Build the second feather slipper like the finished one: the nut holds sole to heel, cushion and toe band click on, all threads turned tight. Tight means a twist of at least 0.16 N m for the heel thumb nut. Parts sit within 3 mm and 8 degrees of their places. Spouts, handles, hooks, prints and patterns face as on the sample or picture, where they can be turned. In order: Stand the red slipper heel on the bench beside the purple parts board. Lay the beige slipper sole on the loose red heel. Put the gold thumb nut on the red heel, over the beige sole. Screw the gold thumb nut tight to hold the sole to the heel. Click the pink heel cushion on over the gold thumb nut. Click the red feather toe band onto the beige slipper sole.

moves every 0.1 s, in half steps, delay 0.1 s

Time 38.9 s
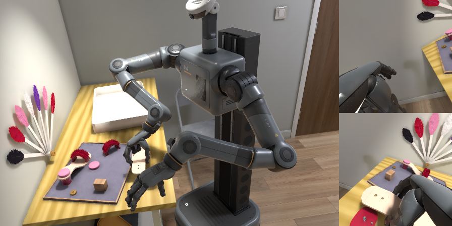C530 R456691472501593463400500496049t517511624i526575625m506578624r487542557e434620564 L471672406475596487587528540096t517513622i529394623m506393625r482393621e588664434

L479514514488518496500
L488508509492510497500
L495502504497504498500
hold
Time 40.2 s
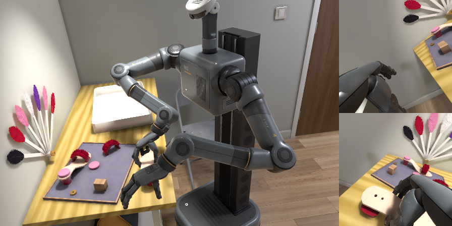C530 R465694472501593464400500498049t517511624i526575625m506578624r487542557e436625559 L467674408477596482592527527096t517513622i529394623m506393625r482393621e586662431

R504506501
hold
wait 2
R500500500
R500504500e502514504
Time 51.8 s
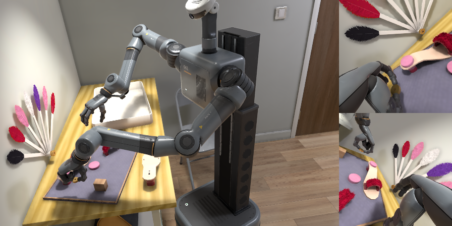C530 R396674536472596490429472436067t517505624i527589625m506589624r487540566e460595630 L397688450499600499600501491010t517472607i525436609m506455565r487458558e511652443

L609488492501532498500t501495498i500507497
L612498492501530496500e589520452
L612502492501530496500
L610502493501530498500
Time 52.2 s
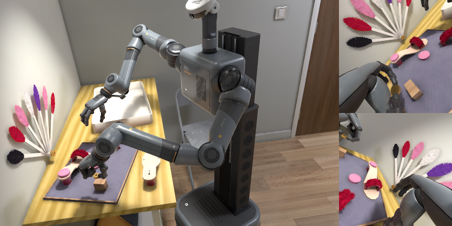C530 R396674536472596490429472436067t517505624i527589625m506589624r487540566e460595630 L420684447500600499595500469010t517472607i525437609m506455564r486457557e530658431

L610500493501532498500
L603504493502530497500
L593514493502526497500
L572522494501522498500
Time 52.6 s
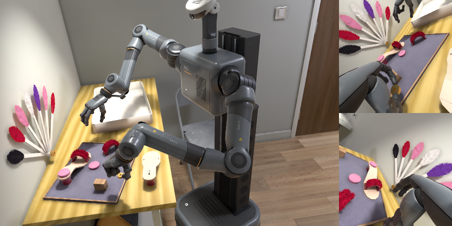C530 R396674536472596490429472436067t517505624i527589625m506589624r487540566e460595630 L444684445500600499586500448010t517472607i525437609m506455564r486457557e550660425

L545526497501516498500
L522522497501510498500t501496498
L508512499t501498499i500504498
Lt501499499m500500501r500501501
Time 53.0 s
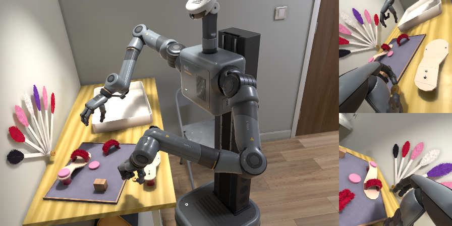C530 R396674536472596490429472436067t517505624i527589625m506589624r487540566e460595630 L455689444500600500579500438010t517472607i525437609m506455564r486457557e560660424

Lm500500502
Lr500501502
B495500498
B483500491
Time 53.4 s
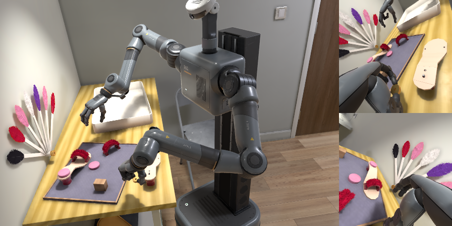C530 R396674536472596490429472436067t517505624i527589625m506589624r487540566e460595630 L455689444500600500578500438010t517473607i525436609m506455565r487458558e560660424

B469500483
B462501479
B467501481
B480500490
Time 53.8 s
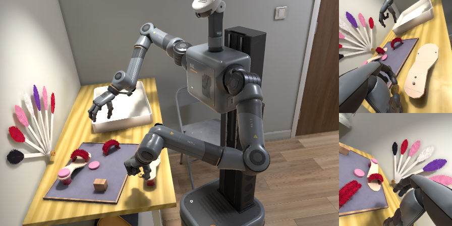C530 R406674547472596491426473439067t517505624i527589625m506589624r487540566e474595639 L461690454500600500576500435010t517473607i525436609m506455566r487458559e565660429

hold
hold
hold
hold
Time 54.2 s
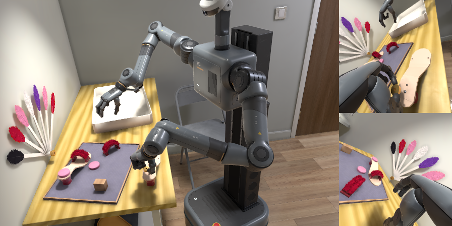C530 R411675552472596491425472440067t517505624i527589625m506589624r487540566e480595643 L464690457500600500575500433010t518473607i525436609m506455566r487458559e568660431

hold
hold
hold
hold
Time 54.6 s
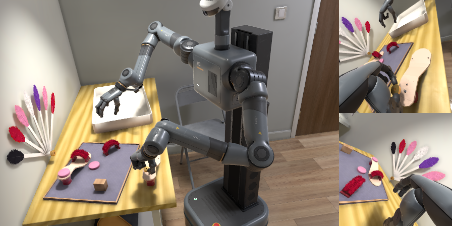C530 R411674553472595491425472440067t517505624i527589625m506589624r487540566e480595643 L465689458500600500575500434010t518473607i525436609m506455566r487458559e568660431

hold
L503500502
L508508509497500500500
L515516514
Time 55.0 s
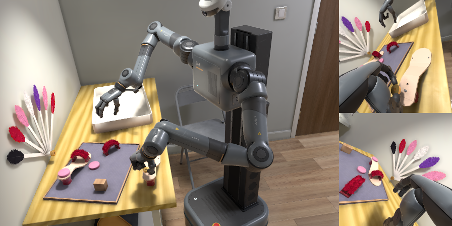C530 R411674553472596491425472440067t517505624i527589625m506589624r487540566e480595643 L465690458500600500575500434010t518473607i525436609m506455566r487458559e568660431

L514520511497500500500
L510518507
L505510504
hold
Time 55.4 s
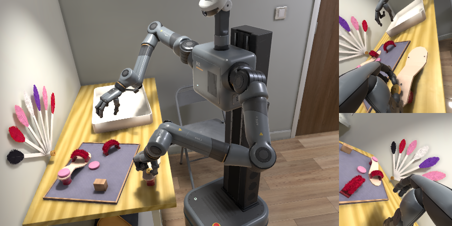C530 R411674553472596491425472440067t517505624i527589625m506589624r487540566e480595643 L467693460500600498575499434010t518473607i525436609m506455566r487458559e571662432

hold
hold
L498500499
L497502500
L497502500
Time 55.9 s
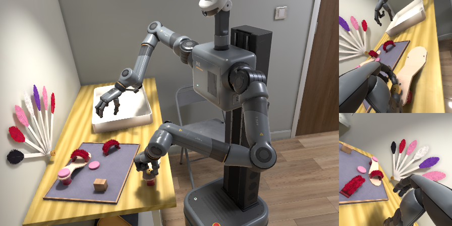C530 R411674553472596491425472440067t517505624i527589625m506589624r487540566e480595643 L467694460500600498575499434010t518473607i525436609m506455566r487458559e571662432

L497504500
L497506500
L498508499
L500506500
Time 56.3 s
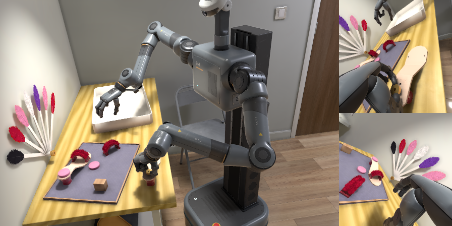C530 R411674553472596491425472440067t517505624i527589625m506589624r487540566e480595643 L466695460500600498575499434010t518473607i525437609m506455566r487458559e570662433

hold
hold
Rt505502501i500503500m500501500
Rt531519499i502515497m500511501r500499507
Rt553544487i503531490m500531498r500508533
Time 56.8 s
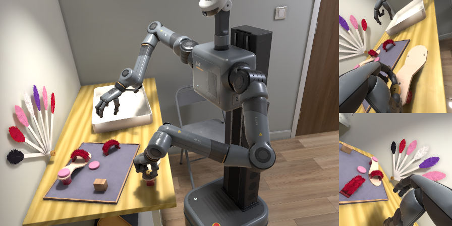C530 R411674552472596491425472440067t517505624i527589625m506589624r487540566e480595643 L466695460500600498575499434010t518473607i525437609m506455566r487458559e570662433

Rt551567469i505542480m500552486r497549552
Rt520576455i504539475m500546482r492593532
Rt489561461i503523482m500529484r492592502
Rt481535477m500512490
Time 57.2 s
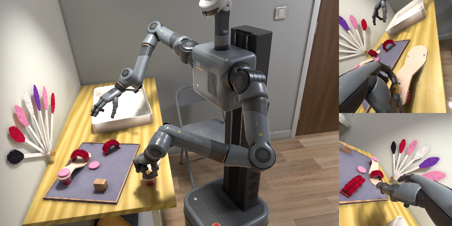C530 R411674553472596491425472440051t578567597i532632607m506637615r484582620e480595643 L466695460500600498575499434010t518473607i525437609m506455566r487458559e570662433

Rt488512493i500501499m500503496
Rt495498505i499493507m500476514r501495503
Rt493489513i498484514m500421514r505448518
Rt485482517i498479516m500396476r508406493
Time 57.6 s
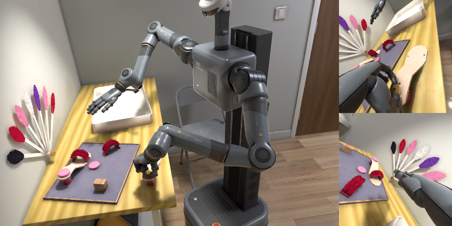C530 R411674552472596491425472440025t561600576i533639600m506644609r479637603e480595643 L466695460500600498575499434010t518473607i525437609m506455566r487458559e570662433

Rt478480516i497477515m500419448r507411455
Rm500466449r503449444
Rt488495500i499490505m500495476
Rt496497499m500499493
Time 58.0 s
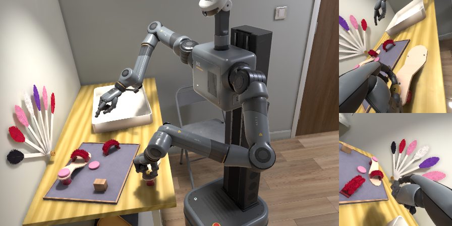C530 R411674553472596491425472440000t540580595i530614619m506540575r487537575e480595643 L466695460500600498575499434010t518473607i525437609m506455566r487458559e570662433

Rt498498499m500500494r500500494
R508502496500496500500m500501495r500501495 Lt500499500i500502499
R522504487498492499500 Lt500499500i500501500
R539508475498484499500 L500502500500502500500t500501500i500499500
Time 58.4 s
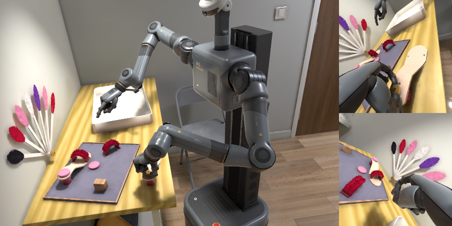C530 R411674552472596491426472439000t536577594i530610620m506540566r487537561e480596643 L466695460500600498575499434010t517473607i525437609m506455566r487458559e570662433

R559514462496476499500 Lt500502500i500498500
R573518453496470499500 Lt500503500i500497500
R581520449496466499500 Lt500504500i500497500
R585520447495466496500 L500500500500494500500t500509500i501491500m500501503r500501503
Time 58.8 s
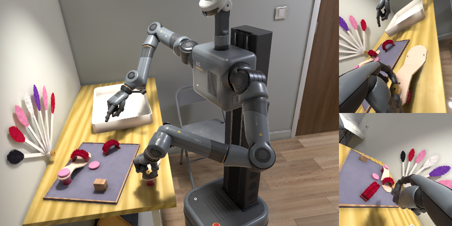C530 R424677544474595484436471428000t535577594i530610620m506540565r487538559e480597643 L466696460500600498574499433013t517475608i526434609m506455566r487458559e570662433

R587522445495466496500 L500498500500478500500t500506500i501493500m500500505r500501505
R584526446494464498500 L500498500500468500500m500500506r500501505
R580534450494464498500 L500498500500468500500m500500506r500501505
R573548453495464496500e465542476 L500500500500468500500
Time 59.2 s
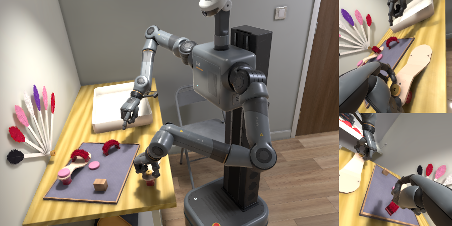C530 R443682532481595475457469415000t535577594i530610620m506540565r487538559e475602641 L466695460500600498583499444024t517482608i526427609m506456570r487459563e572663434

R567560455496464495500e467562475 L500500500499468502500
R557566461496466495500e480584483 L500500500499470502500m500500501r500500501e508508509
R550564467495470496500 L500498500500470500500e508516516
R537556478497478498500 L502498501500468500500
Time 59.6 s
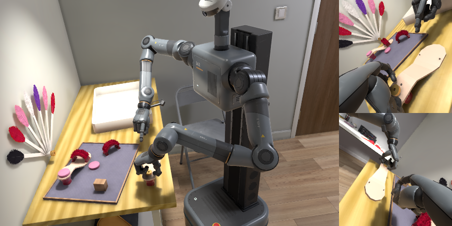C530 R458695521492594468481467408000t535577594i530610620m506540565r487538559e469615636 L466695460500600498594499465024t517482608i526426609m506456574r487460566e575666436

R520542487498488499500 L502500501500468500500
R506524495 L500498500499470502500
R501510498500498500500 L501500498497470500500
L501500498500470500500
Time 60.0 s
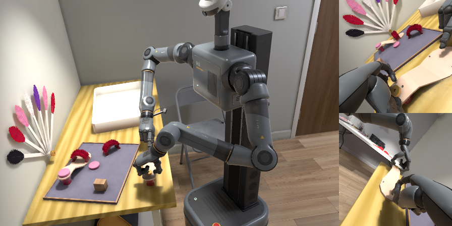C530 R464705518496594466491466406000t535577594i530610620m506540565r487538559e470629636 L466695460500600499599499489024t517482608i526426609m506456574r487460567e576670440

L500500500500468500500
L502500501500468500500
R500500500 L502500501500470500500
L500500500499470502500
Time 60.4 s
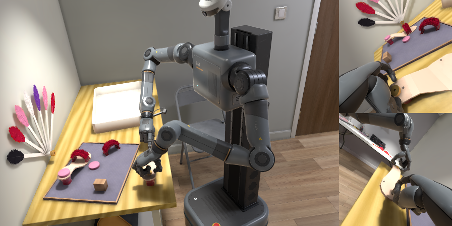C530 R464705518497594466491466406000t535577594i530610620m506540565r487538559e471630636 L467695460501600500599499513024t517482608i526426609m506456574r487460567e575674445

L500502500497470500500
L502502501498468499500
L502500501500468500500
L502500501500470500500
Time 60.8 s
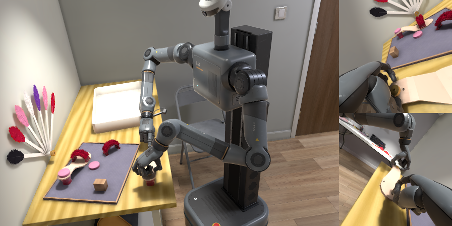C530 R464705518497594466491466406000t535577594i530610620m506540565r487538559e471630636 L467695460501600499593499536024t517482608i526426609m506456574r487460567e573677449

L500500500500470500500
L500500500499470502500
L500500500499468502500
L500500503500468500500
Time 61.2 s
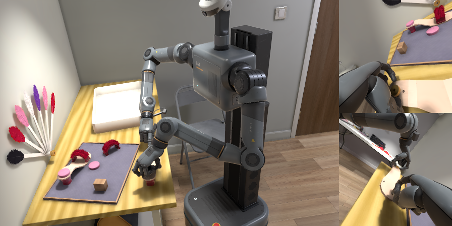C530 R464705518497594466491466406000t535577594i530610620m506540565r487538559e471630636 L467695460500600500582500557024t517482608i526426609m506456574r487460567e570679454

L502500501498470499500
L500500500498470499500
L500500500500468500500
L502500501499468502500
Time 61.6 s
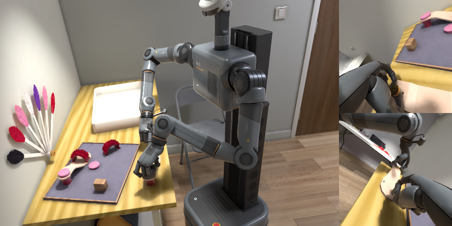C530 R464705518497594466491466406000t535577594i530610620m506540565r487538559e471630636 L467695460500600500566500575024t517482608i526426609m506456574r487460567e565681459

L500500503499470502500
L499500502500470500500
L500500500498470499500
L502500501498476499500
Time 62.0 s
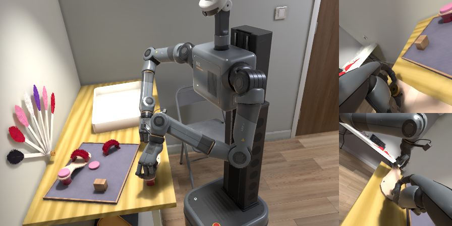C530 R464705518497594466491466406000t535577594i530610620m506540565r487538559e471630636 L467695461500600500546500589024t517482608i526426609m506456574r487460567e560683464

hold
L500500500500498500500
hold
hold
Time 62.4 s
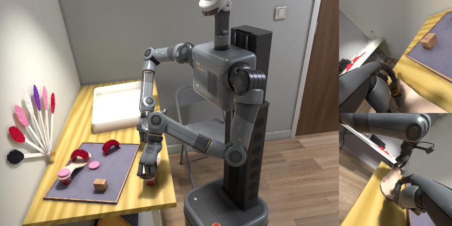C530 R464705518497594466491466406000t535577594i530610620m506540565r487538559e471630636 L467695461500600500536500593024t517482608i526426609m506456574r487460567e558683466

R501510498
R502518494
R503522492
R504524491
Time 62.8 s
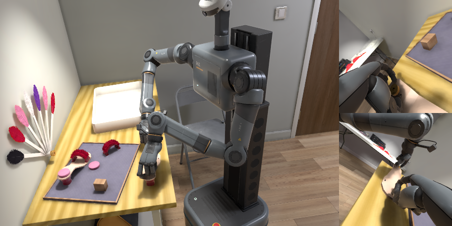C530 R464707517497594466491466406000t535577594i530610620m506540565r487538559e471632635 L467695461500600500536500593024t517482608i526426609m506456574r487460567e558683466

R502524491
R502518494
R501510498
hold
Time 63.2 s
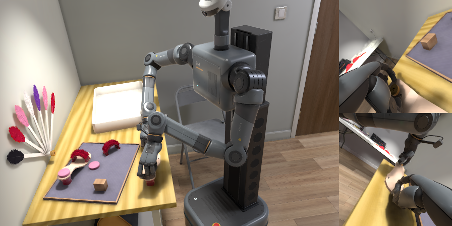C530 R465712515497594466491466406000t535577594i530610620m506540565r487538559e471637633 L467695461500600500537500593024t517482608i526426609m506456574r487460567e558683466

R500500500
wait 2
R500502500
R500504500
R500504500i500499501
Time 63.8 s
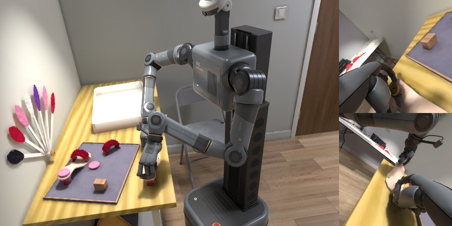C530 R465712515497594466491466406000t535577594i530611620m506540565r487538559e471637633 L467695461500600500537500593024t517482608i526426609m506456574r487460567e558683466

R500506500
Ri500498501
hold
hold
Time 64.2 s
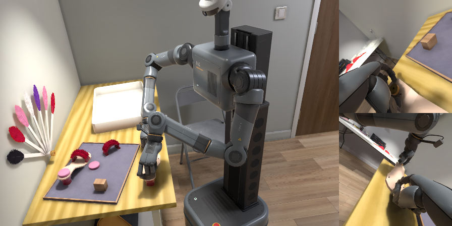C530 R465713515497594466491465407000t535577594i530612620m506540565r487538559e472638633 L467695461500600500537500593024t517482608i526426609m506456574r487460567e558683466

Ri500497501 L502498491t500497500i500503500
R500506500 L505498484t500495500i499505500
Ri500496501
L502500497500502500500t500496500i499505500
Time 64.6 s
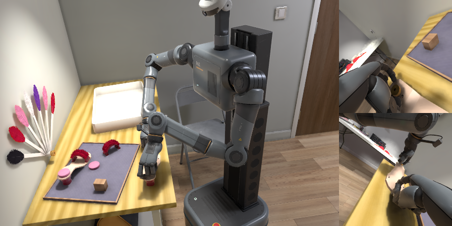C530 R465713515497594465491465407000t535577594i530612620m506540565r487538559e472639634 L468695459500600500536500593021t517480608i526429609m506456574r487460567e558683466

L500500500i499505500
R499508502i500496502 L500500500500502500500i499505500
Lt500498500i499505500
Lt500497500i499505500
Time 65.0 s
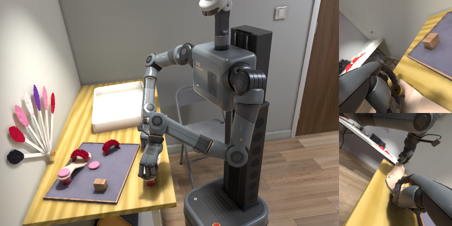C530 R465713515497594465491465407000t535577594i530611620m506540565r487538559e472639634 L468695459500600500538500593014t517476608i526435609m506456574r487460567e559683465

Ri500495502 L498502499500502500500t500496500i499505500
Lt500501500i500503500
R500510503 Lt501498499i500503498
L498502499500508500500t501494498i500505497m500500497r500500497e505496486
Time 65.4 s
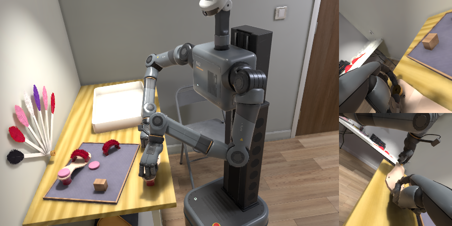C530 R465713515497594465491465407000t535577594i530611620m506540565r487538559e472639634 L468695459500600500539500592011t517474608i525439610m506456574r487460567e559683465

L496502499501544498500t501491497i500507496e531492463
L493500500501582498500m500500497r500500497
L493502500503598500500t500491497i499509496m500500497r500500497
Ri500495502 L493502500503602500500t501492497m500500497r500500497e558466433
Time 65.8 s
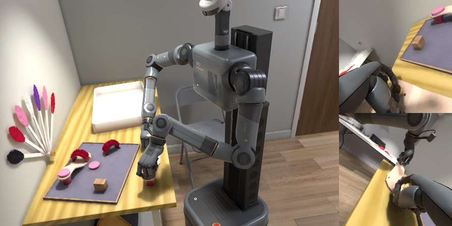C530 R465713515496594465491465407000t535577594i530610621m506540565r487538559e473640634 L467695458500600500566500575009t517473608i525439609m506456572r487460564e565681458

L493502502503602500500m500500497r500500497
R499512502 L495502504503602500500
R499512502503500500500 L495500506503602500500m500500497r500500497
R499510504 L495500506503602500500
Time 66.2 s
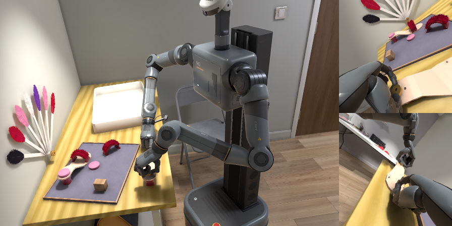C530 R465713515496594465491465407000t535577594i530610621m506540565r487538559e473640634 L466695459500600500600500508009t516472608i525439609m506456568r487460560e575673444

R499512504i500496501 L495500506503602500500
L497500508503600500500m500500497r500499499
L498498509503600500500e441466475
L498498509503602500500e427474487
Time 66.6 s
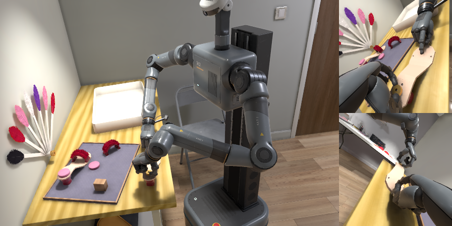C530 R465713515496593464491464407000t535577594i529610621m506540565r487538559e473640634 L466695460500600499577499436009t516472608i525439610m506456566r487460558e570661432

L498498509503602500500i499510495m500499499r500499499e418474496
L501496508501602498500
L502496507501602498500
L502496507501600498500e414460508
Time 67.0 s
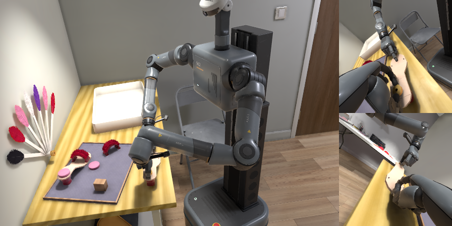C530 R465713515496593464491464407000t535577594i529610621m506540565r487538559e473640634 L466695461499600499510499401009t517472608i525439610m506455563r487458557e553655430

L501498506501600498500e418432498
L502498504501594498500t501494497i499507496r500499500e428416493
Ri500496501 L502496501500558497500t500498499i500503499e454438495
L500496500498520499500t500501500i500499500r500501500
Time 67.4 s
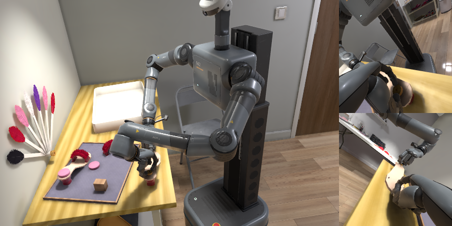C530 R465713515496593464491464407000t535577594i529610621m506540565r487538559e473640634 L467695462499600501440500420009t517473608i525439610m506455563r487458557e536642430

Lt500502500i500499500r500501500e496482495
L497498500500492500500t500503500i500497500
Ri500495502 L496498499500456500500t500504500i501493500m500501502r500500502
L494502501498418499500t500509500i501489499m500501506r500501505
